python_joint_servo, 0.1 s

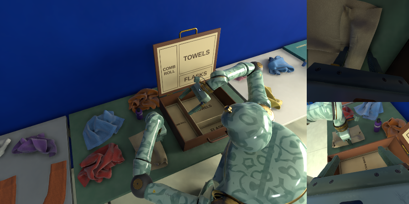R joints 126 75 -84 141 -103 63 6, 464 -163 201, 50 59 -64, 76 -65 0, 110. L joints 95 14 -75 91 122 -127 84, 542 25 16, 0 -1 -100, -56 -83 0, 52. Torso joints 157. Base. Camera 252 423 924, 39 -53 -75, -84 -55 -5
right.servo_j([2.204, 1.312, -1.463, 2.465, -1.798, 1.097, 0.102])
right.gripper.move(0.110)
left.servo_j([1.660, 0.247, -1.304, 1.586, 2.132, -2.212, 1.471])
left.gripper.move(0.052)
torso.move(0.157)
base.move(0.000, 0.000, 0.000)

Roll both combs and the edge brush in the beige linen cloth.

left.servo_j([1.663, 0.243, -1.308, 1.587, 2.135, -2.210, 1.478])
left.gripper.move(0.048)
